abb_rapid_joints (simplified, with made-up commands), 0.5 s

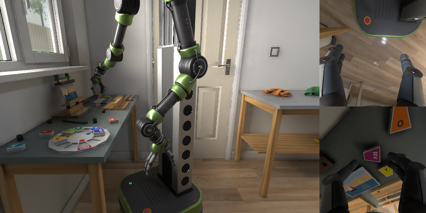R joints 84 35 45 35 -98 64, 194 -761 796, -2 0 -100, -85 -52 2, 67, tips 0 -43 145, 12 42 147, -12 42 147. L joints -3 -27 77 0 -90 0, 111 217 579, 0 0 -100, -100 5 0, 126, tips 0 75 145, 12 -74 147, -12 -74 147. Torso joints 661. Base. Camera 477 864 1089, -47 -84 -26, -87 49 -1
T_ROB_R: MoveAbsJ [84.2,35.1,45.1,34.6,-98.0,63.7], v10, fine, tool0;
T_ROB_R: g_MoveTo 67.3;
T_ROB_R: Set_thumb [0.0,-42.9,145.3];
T_ROB_R: Set_index [11.5,41.5,146.7];
T_ROB_R: Set_middle [-11.5,41.5,146.7];
T_ROB_L: MoveAbsJ [-3.0,-26.9,76.8,0.1,-89.8,-0.1], v10, fine, tool0;
T_ROB_L: g_MoveTo 126.1;
T_ROB_L: Set_thumb [0.0,75.2,145.4];
T_ROB_L: Set_index [11.5,-74.1,146.5];
T_ROB_L: Set_middle [-11.5,-74.1,146.5];
Set_torso [660.5];
Set_base [0.0,0.0,0.0];

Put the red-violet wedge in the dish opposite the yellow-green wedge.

T_ROB_R: MoveAbsJ [84.1,36.0,43.1,34.5,-96.9,63.0], v20, fine, tool0;
T_ROB_R: g_MoveTo 67.9;
T_ROB_R: Set_thumb [0.0,-43.2,145.3];
T_ROB_R: Set_index [11.5,41.6,146.7];
T_ROB_R: Set_middle [-11.5,41.6,146.7];
T_ROB_L: MoveAbsJ [-3.1,-26.9,76.8,0.1,-89.8,0.0], v10, fine, tool0;
Set_base [-0.1,0.0,0.0];
